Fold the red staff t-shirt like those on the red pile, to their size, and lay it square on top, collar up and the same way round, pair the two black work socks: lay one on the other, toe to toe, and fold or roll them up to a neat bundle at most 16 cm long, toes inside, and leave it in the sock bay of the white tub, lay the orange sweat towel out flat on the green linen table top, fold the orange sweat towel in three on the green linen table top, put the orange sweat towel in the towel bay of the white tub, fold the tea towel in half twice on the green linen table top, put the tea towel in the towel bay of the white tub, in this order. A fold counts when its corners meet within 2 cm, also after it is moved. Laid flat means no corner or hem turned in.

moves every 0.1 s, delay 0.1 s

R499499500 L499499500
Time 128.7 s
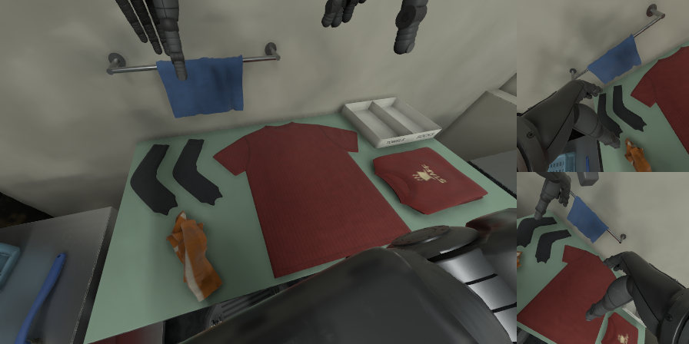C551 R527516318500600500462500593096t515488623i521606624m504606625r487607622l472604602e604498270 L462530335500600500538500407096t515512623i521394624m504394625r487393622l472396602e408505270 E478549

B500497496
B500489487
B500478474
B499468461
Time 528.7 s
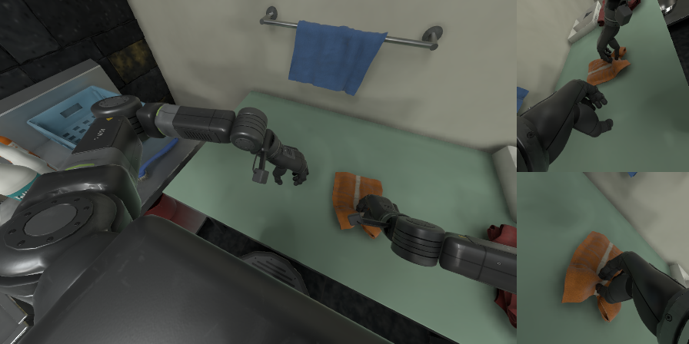C556 R576638300502600506530494595007t516540623i521561625m504562625r487557622l472559610e627559232 L517616318500600500400500496032t515477624i521430625m504430625r488430621l472428609e416571334 E526554

R502469506501501500500t502524489i499484495r500499500
R502470507501502500500
R504471509501502500500t502525489i499484494m500492497
R504472511501502499500i498484494r500498499l500499500
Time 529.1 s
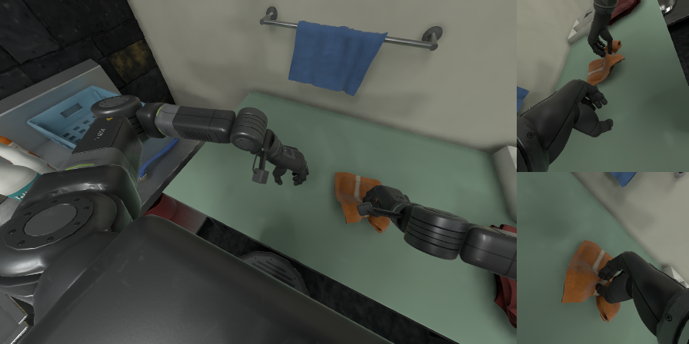C556 R577628302502600507531493595007t516540623i522561626m504562625r487557622l472558610e628554230 L517616318500600500400500496032t515477624i521430625m504430625r488430621l472428609e416571335 E526554

R505472513502502499500e499484502
R505473515t503526488i499483494m500491497e498482504
R506474516501502500500e498484504
R506477515501502500500r501498500l500499500
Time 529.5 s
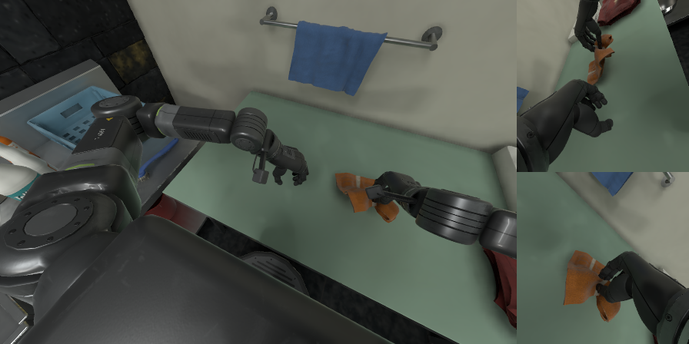C556 R579617307503600509533491594006t515540623i521561626m504562625r487556622l472557610e628548231 L517616318500600500400500496032t515477624i521430625m504430625r488430621l472428609e416571335 E526554

R504483511i499482493m501490496
R503489507
R501495503501500499500
R500497501
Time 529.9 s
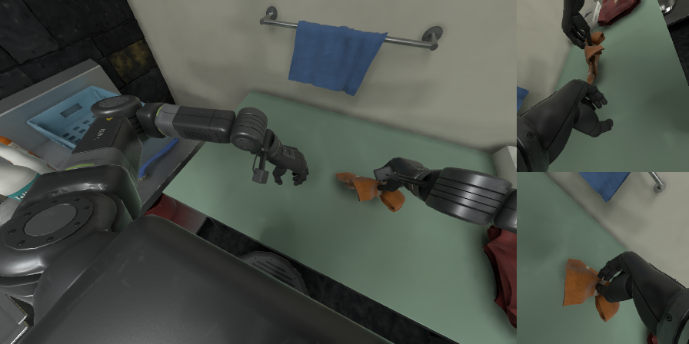C556 R581610312503600509535490593006t516540623i522560626m504562626r488555622l472556610e627544232 L517616318500600500400500496032t515477624i521430625m504430625r488430621l472428609e416571334 E526554

hold
hold
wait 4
R500497501 L500498501500499500500
R501494503501500500500 L499497503
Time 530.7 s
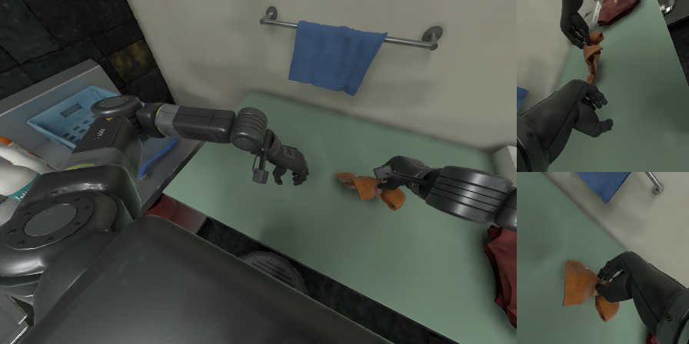C556 R581609312504599510535489593006t516540623i522560626m504562626r488555622l472556610e627544232 L517616318500600500400500496032t515477624i521430625m504430625r488430621l472428609e416571334 E526554

R503488508502499500500 L499494507500498500500
R505482513503498499500 L498491510500497500500
R506477516504498499500 L499489512500496500500
R506476517504498498500 L498489513500496500500
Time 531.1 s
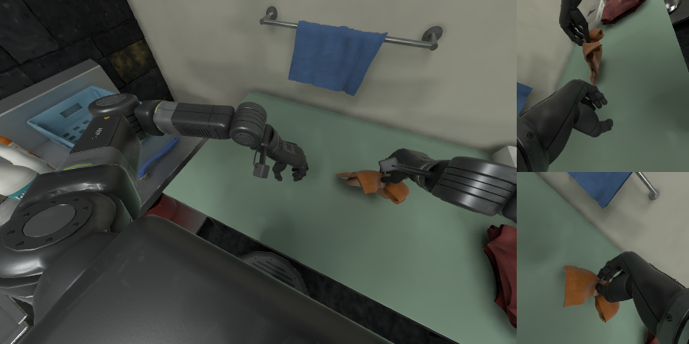C556 R583605316505599513533487593006t516540623i522560626m504562626r488555622l472556610e627543232 L517613321500600500400500493032t515477624i521430625m504430625r488430621l472428609e415570335 E526554

R506475517504498498500e498487501 L498489514500496500500
R505474517504498498500 L498489515500496500500
R504473516504498499500 L499488515501495500500
R503473515505498499500 L499488514501495500500
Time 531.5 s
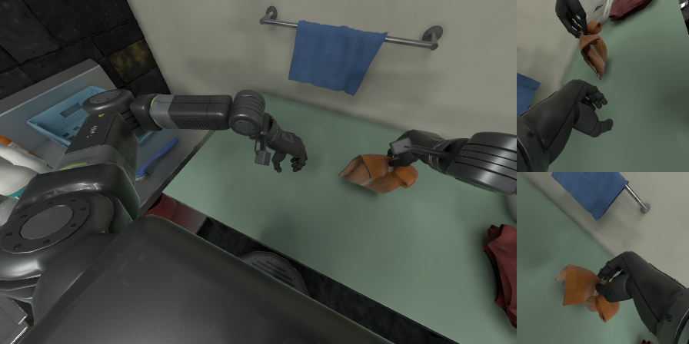C556 R585595323506598518531481593006t516540623i522561626m504562626r488555622l472556610e626539232 L516609327500600500401500487032t515477624i521430625m504430625r488430621l472428609e414567334 E526554

R502473514505497499500 L499488513500496500500
R502472514505497499500 L499489513500496500500
R500471514505497499500t502526488 L498488514500496500500
R500471513504497498500 L498488514500496500500
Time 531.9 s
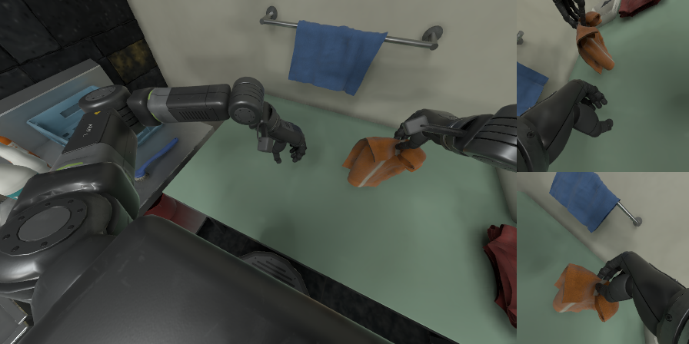C556 R586585329507597524527475593006t517541623i522561626m504562626r488555622l472556610e625536233 L516605333500600500402500481032t515477624i521430625m504430625r488430621l472428609e414565335 E526554

R499472512504497498500e496488503 L498489513500496500500
R499476510504498499500l500499500 L499490511500496500500
R499481507r500498500 L499492508
R499488503502499500500 L499495505501498500500
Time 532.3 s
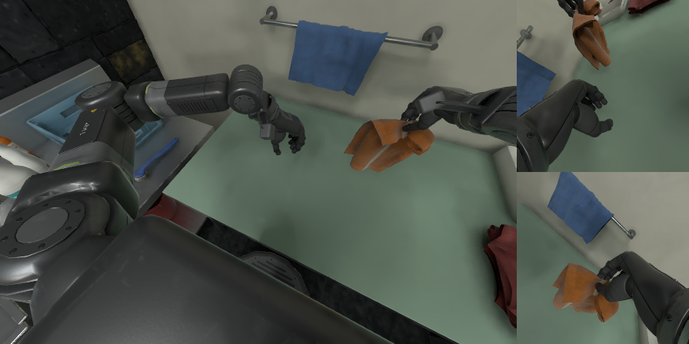C556 R586576334507595529523470593006t517541623i522561626m504562626r488555622l472556610e624532233 L515602338500600500403500476032t515477624i521430625m504430625r488430621l472428609e414564335 E526554

R499493501 L500497502
R499496500r500499499 L500498500
L500498499500500500500
L499499499
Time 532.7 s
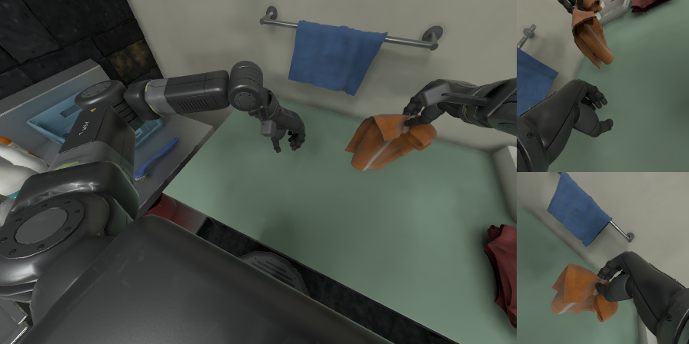C556 R586573335507595530523469592006t517541623i522561626m504562626r488555622l472555610e624531234 L515601339500600500403500475032t515477624i521430625m504430625r488430621l472428609e414563335 E526554

hold
hold
hold
hold
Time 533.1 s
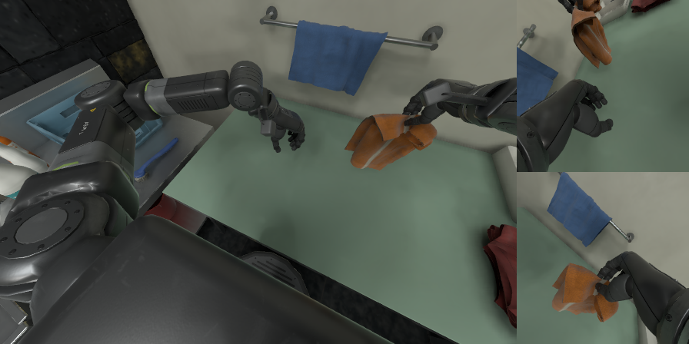C556 R586573335507595530523469592006t517541623i522561626m504562626r488555622l472555610e624531234 L515601339500600500403500475032t515477624i521430625m504430625r488430621l472428609e414563335 E526554

L499499498
hold
hold
L500499499
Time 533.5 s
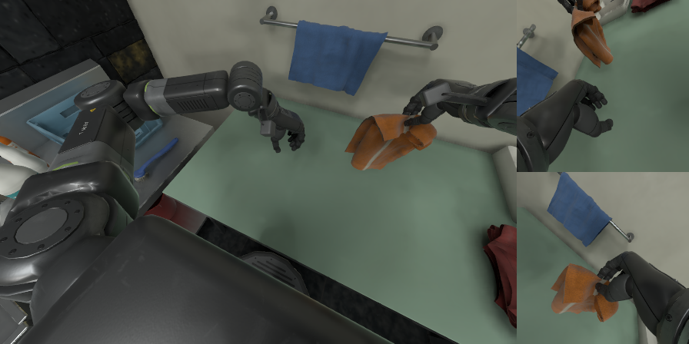C556 R586573335507595530523469592006t517541623i522561626m504562626r488555622l472555610e624531234 L515601339500600500403500475032t515477624i521430625m504430625r488430621l472428609e414563335 E526554

hold
hold
hold
hold
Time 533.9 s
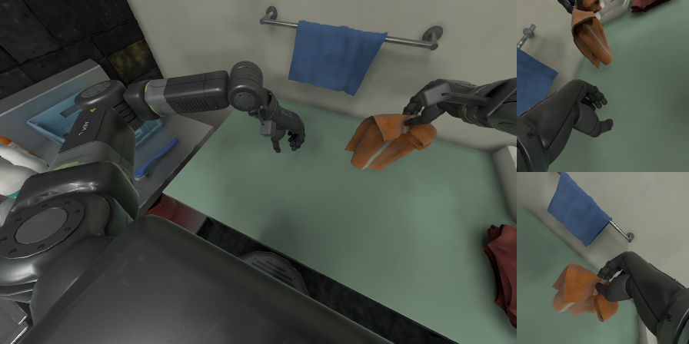C556 R586573335507595530523469592006t517541623i522561626m504562626r488555622l472555610e624531234 L515601339500600500403500475032t515477624i521430625m504430625r488430621l472428609e414563335 E526554

hold
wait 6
B501499500
B502494498
B505486496
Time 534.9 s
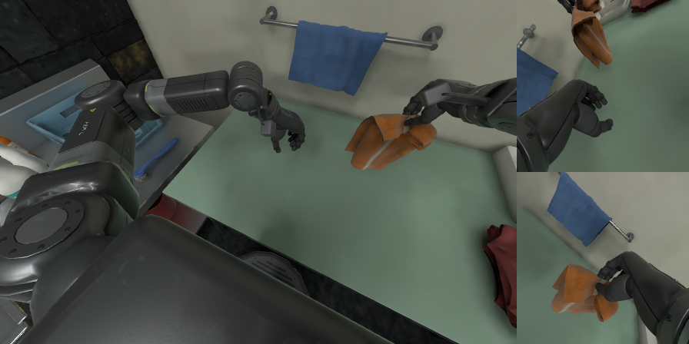C556 R586573335507595530523469592006t517541623i522561626m504562626r488555622l472555610e624531234 L515601339500600500403500475032t515477624i521430625m504430625r488430621l472428609e414563335 E526554

B508477494
B511469493
B514462491
B517455489
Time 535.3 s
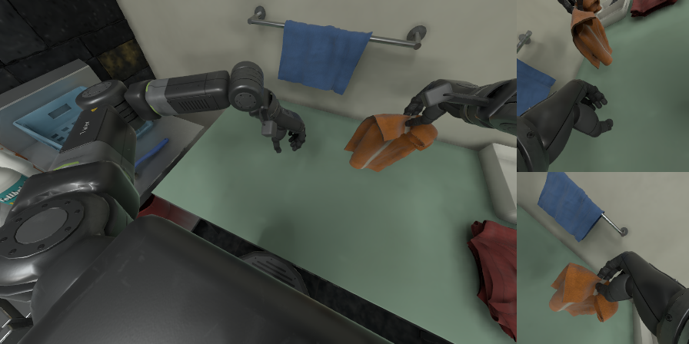C556 R586573335507595530523469592006t517541623i522561626m504562626r488555622l472555610e623531234 L516601338500600500403500475032t515477624i521430625m504430625r488430621l472428609e413563335 E526554

B518449487
B520444486
R501499498 B521440485
B523437484
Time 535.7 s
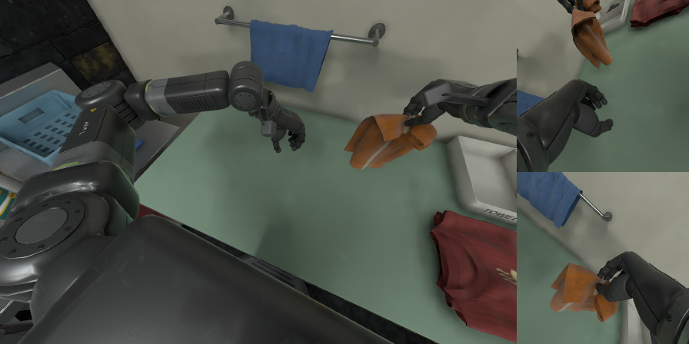C556 R586573335507595530523469592006t517541623i522561626m504562626r488555622l472555610e621531234 L516601339500600500403500475032t515477624i521430625m504430625r488430621l472428609e411563335 E526554

B523434483
B524433483
B525431483
B525431483
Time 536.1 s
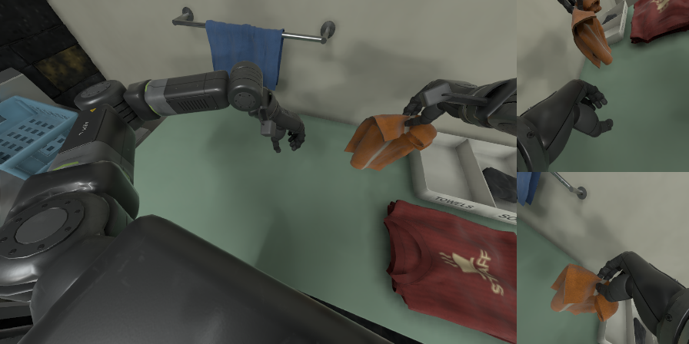C556 R586573335507595530523469592006t516541623i522561626m504562626r487555622l472555610e624531234 L515601339500600500403500475032t515477624i521430625m504430625r488430621l472428609e414563335 E526554

B524433483
B523435483
B521439485
B520443486
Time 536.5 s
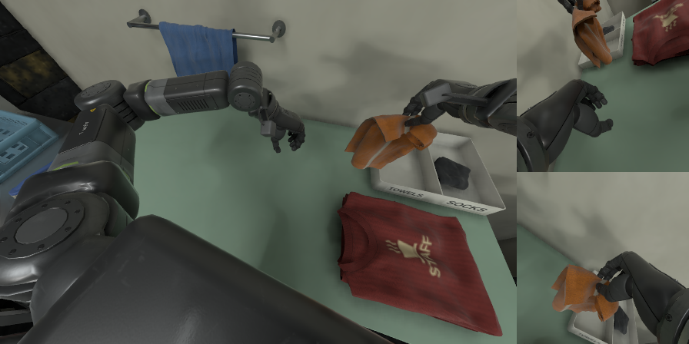C556 R585574335507595530523469592006t516541623i522561626m504563626r487555622l472555610e620531235 L515601339500600500403500475032t515477624i521430625m504430625r488430621l472428609e409563335 E526554

B519448487
B517454488
Rm500489495 B514460490
B512467492
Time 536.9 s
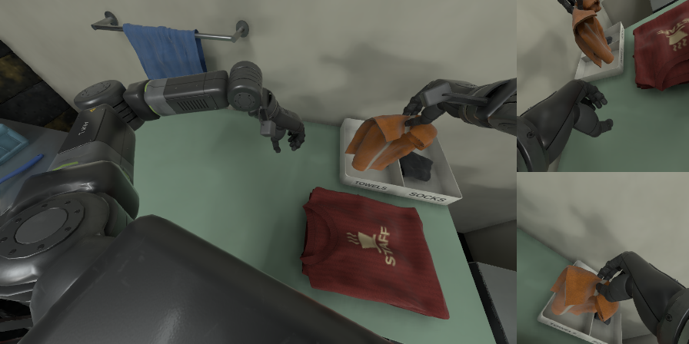C556 R585574335507595530523469592006t516541623i522561626m504563626r487555622l472555610e623531234 L515601339500600500403500475032t515477624i521430625m504430625r488430621l472428609e413563335 E526554

B509475494
B507482495
B503491497
hold
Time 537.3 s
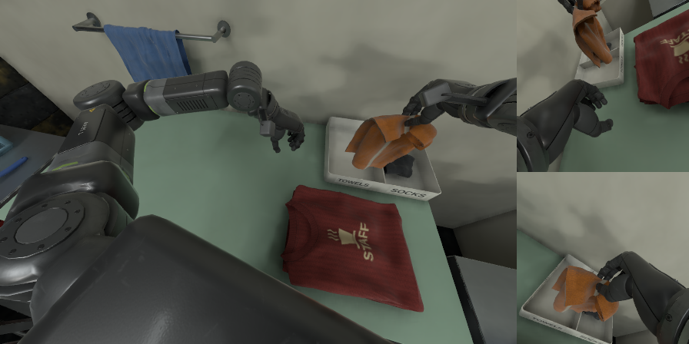C556 R585573335507595530523469592006t515541623i522561626m504562626r487555622l472555610e623531234 L515601339500600500403500475032t515477624i521430625m504430625r488430621l472428609e412563335 E526554

hold
hold
hold
hold
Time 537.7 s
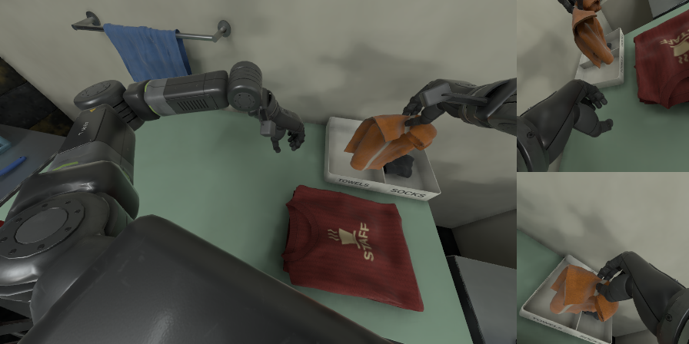C556 R586573335507595530522469592006t515541623i522561626m504562626r487555622l472555610e624531234 L515601339500600500403500475032t515477624i521430625m504430625r488430621l472428609e414563335 E526554

hold
hold
hold
hold
